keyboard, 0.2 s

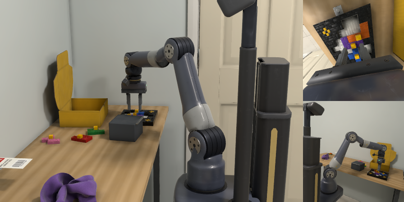R -83 527 1876, 1 100 1, -99 1 12, 40. Base. Camera 585, 0 26 97, 100 1 0

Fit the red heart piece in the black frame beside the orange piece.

> a10 r40 s14 e1
